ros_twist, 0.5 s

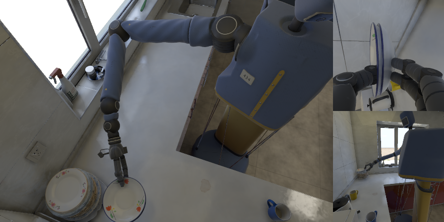R 813 -211 276, 50 75 -43, -24 -36 -90, 7, tips 0 -16 176, 15 13 177, -15 14 177. Base. Camera 808 95 1253, -36 -37 -86, -69 73 -2

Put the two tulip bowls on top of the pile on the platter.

twist: {linear: {x: 0.127, y: -0.206, z: 0.031}, angular: {x: -0.01, y: -0.01, z: -0.77}}
gripper: {position: 0.000}
thumb: {thumb_x: 0.000, thumb_y: 0.000, thumb_z: 0.000}
index: {index_x: 0.000, index_y: 0.002, index_z: 0.000}
middle: {middle_x: 0.000, middle_y: 0.000, middle_z: 0.000}
cmd_vel: {linear: {x: 0.000, y: 0.000}, angular: {z: 0.000}}
